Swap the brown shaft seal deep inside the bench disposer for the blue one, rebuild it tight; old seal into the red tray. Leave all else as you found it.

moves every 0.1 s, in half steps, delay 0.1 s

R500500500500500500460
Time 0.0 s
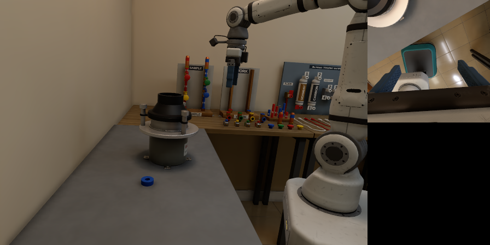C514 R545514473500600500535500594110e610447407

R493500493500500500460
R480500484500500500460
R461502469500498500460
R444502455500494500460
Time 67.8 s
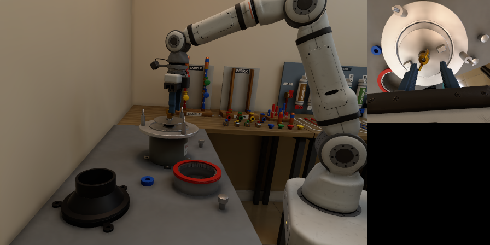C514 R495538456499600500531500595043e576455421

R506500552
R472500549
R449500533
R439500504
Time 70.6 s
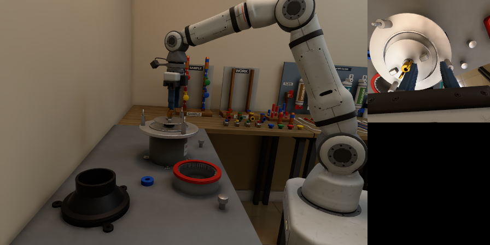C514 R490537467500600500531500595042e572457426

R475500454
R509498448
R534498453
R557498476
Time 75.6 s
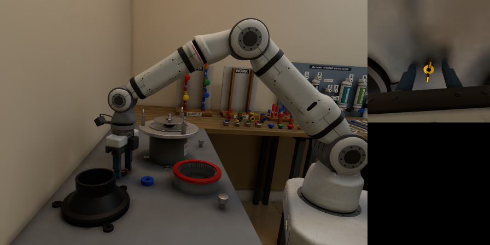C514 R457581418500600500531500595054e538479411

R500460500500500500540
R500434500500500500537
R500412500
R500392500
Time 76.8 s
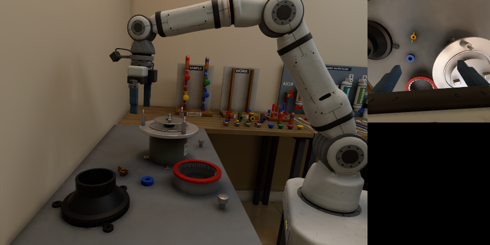C514 R472531435500600500512500599109e564460417

R582500590500478500500
R566516574501484498500
R548530554501492498500
R526546530
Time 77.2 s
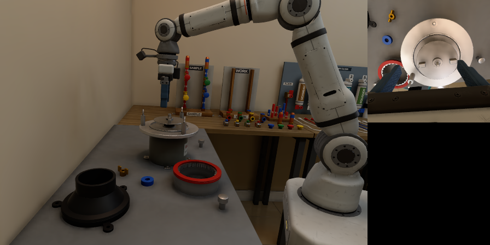C514 R488532453500600500498500600109e573456421

R509558508
R500552500
R498536499
R500518500
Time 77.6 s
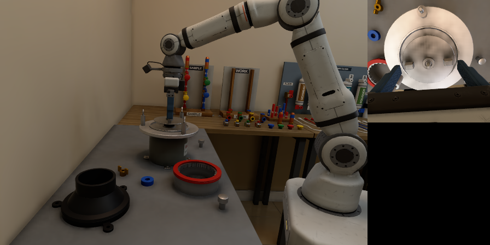C514 R490542455500600500497500600109e572456422

hold
hold
hold
R500498500500498500460
R500498500500498500460
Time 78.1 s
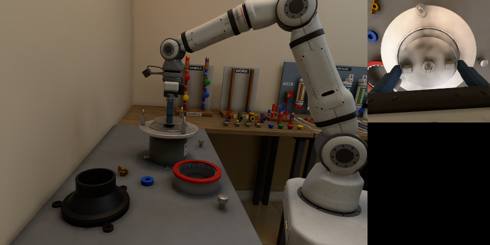C514 R490544455500600500497500600109e571457422

R500500500500500500460
R500500500500500500460
R500500500500500500490
R500500500500500500490
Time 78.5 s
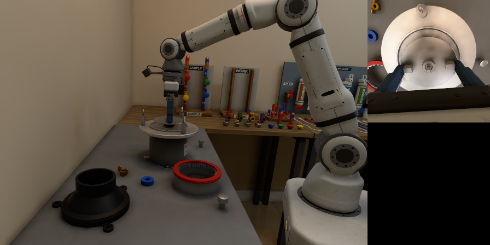C514 R489544455500600500496500600098e571457422

R500490500500500500490
R500472500
R501448498
R501428498
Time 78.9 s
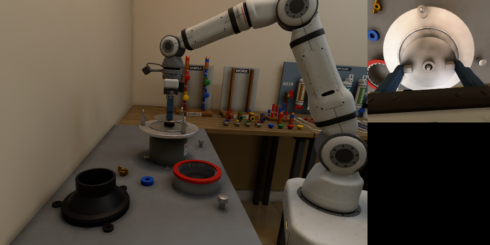C514 R489541455500600500496500600098e572457422

R503432478
R505452443
R508476406
R513494381
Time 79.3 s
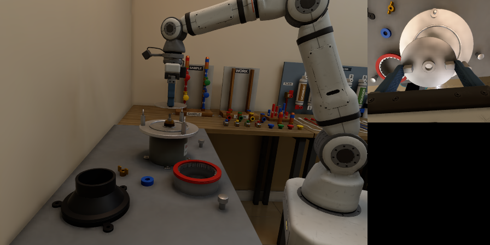C514 R490529447500600500497500600098e576454419

R516510370
R515522368
R511532370
R512540373
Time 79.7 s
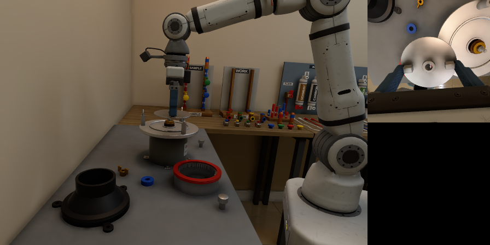C514 R493532420500600500496500600098e582451410

R513548374
R513556378
R512566383
R511576389
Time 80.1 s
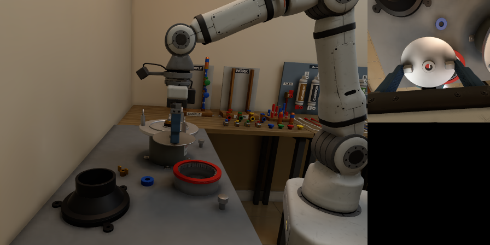C514 R496545390500600500496500600098e581452402

R511586399
R509598412
R507602430
R505600450
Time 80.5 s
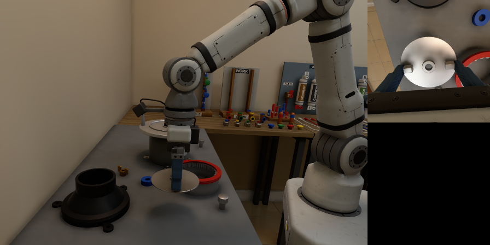C514 R498565371500600500496500600098e572456394

R505584472
R502560487
R501538496
R501526498
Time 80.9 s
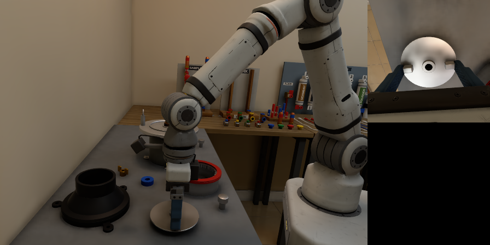C514 R499578367500600500496500600098e566459390

R500518500
hold
hold
R500506500500500500511
R500504500
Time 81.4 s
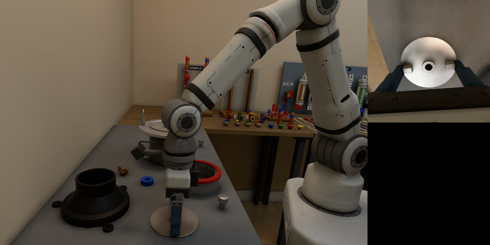C514 R498581367500600500496500600098e564460389

hold
R500498500
R500480500
R499460502500502500500
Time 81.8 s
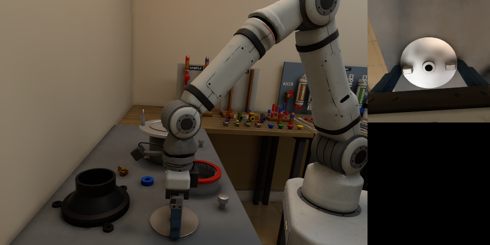C514 R498581367500600500496500600109e564460389

R499436509500504500500
R498416521500508500500
R497402539500514500500
R493396556500520500500
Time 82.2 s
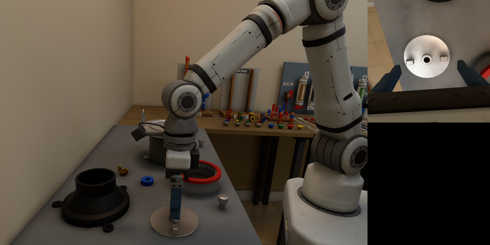C514 R498566370500600500501500600109e573455394

R492402572500524500500
R492412586501526498500
R491424598501526498500
R488434606500526500500
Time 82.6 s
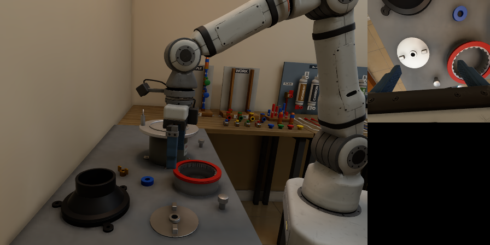C514 R497548384500600500516500599109e580452400

R488444613502526501500
R488456617503526499500
R487466619501526498500
R487474622500526500500
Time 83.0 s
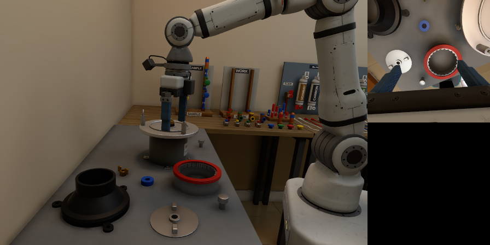C514 R494534411500600500537500593109e583451408

R488486625502524501500
R488500625503524499500
R487520622501524498500
R487536615500524500500
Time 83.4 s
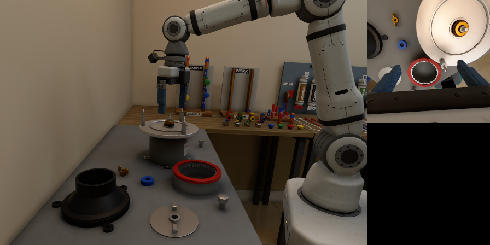C514 R492532434500600500552500586109e580452413

R490552590502518501500
R494560562502510501500
R496554531502504501500
R498540513
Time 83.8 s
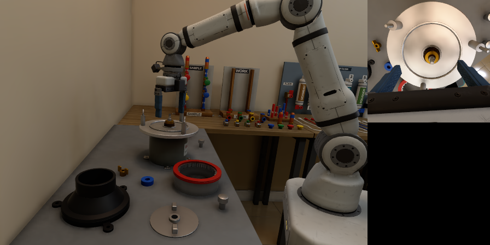C514 R490543454500600499563501578109e571457422

R501520503
hold
hold
hold
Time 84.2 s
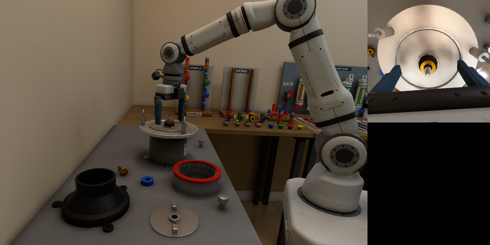C514 R490547455500600500563500578109e571457422

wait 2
R500500500500500500460
R500500500500500500460
R500500500500500500460
R501500498500500500460
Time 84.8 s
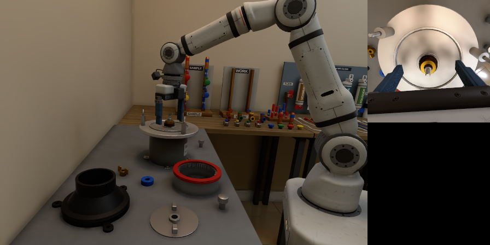C514 R490547455500600500563500578096e571457422

R501500498500500500460
R500498500500500500460
R500498500500500500460
R500500500500500500460
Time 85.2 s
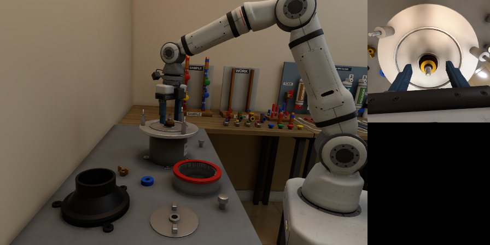C514 R490547455500600500563500578056e571457422

R500500500500500500460
R500500500500500500460
R500500500500500500467
hold
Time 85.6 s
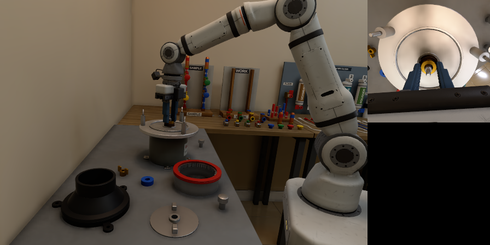C514 R489547455500600500563500578029e571457422

R500490500
R500474500
R502450501
R503428499
